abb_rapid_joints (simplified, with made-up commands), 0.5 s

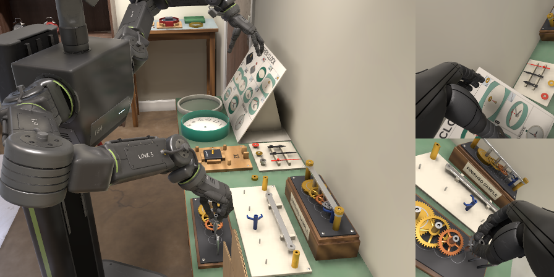R joints 105 52 -121 129 48 -51 70, 457 -128 92, 0 0 -100, 91 42 0, 4, tips 13 30 104, 20 45 105, 6 48 105, -8 35 51, -18 34 46. L joints 46 117 -28 121 106 -62 18, 380 424 313, 0 0 -100, -100 0 0, 81, tips 13 10 103, 18 -89 104, 3 -90 105, -11 -90 102, -24 -88 86. Torso joints 693. Base. Camera 674 -824 694, -28 83 -48, 95 32 0
T_ROB_R: MoveAbsJ [105.3,51.8,-121.0,129.0,48.3,-50.6,70.1], v10, fine, tool0;
T_ROB_R: g_MoveTo 4.0;
T_ROB_R: Set_thumb [13.3,29.9,103.9];
T_ROB_R: Set_index [20.1,45.3,104.7];
T_ROB_R: Set_middle [5.7,47.8,105.0];
T_ROB_R: Set_ring [-8.5,34.8,51.1];
T_ROB_R: Set_little [-17.9,33.6,46.5];
T_ROB_L: MoveAbsJ [45.7,116.7,-27.9,120.7,105.8,-62.2,18.2], v10, fine, tool0;
T_ROB_L: g_MoveTo 80.6;
T_ROB_L: Set_thumb [12.6,10.4,103.3];
T_ROB_L: Set_index [17.7,-89.1,104.2];
T_ROB_L: Set_middle [3.3,-89.5,105.2];
T_ROB_L: Set_ring [-10.6,-90.1,102.1];
T_ROB_L: Set_little [-23.7,-87.9,85.7];
Set_torso [693.0];
Set_base [0.0,0.0,0.0];

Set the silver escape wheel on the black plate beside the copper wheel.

T_ROB_R: MoveAbsJ [102.8,51.6,-121.2,128.5,45.1,-50.3,71.5], v30, fine, tool0;
T_ROB_R: g_MoveTo 0.6;
T_ROB_R: Set_thumb [13.1,32.2,103.2];
T_ROB_R: Set_index [19.9,44.6,104.5];
T_ROB_R: Set_middle [5.5,45.6,104.1];
T_ROB_R: Set_ring [-8.6,34.9,50.8];
T_ROB_R: Set_little [-17.5,33.6,47.0];
Set_base [0.0,-0.2,0.0];
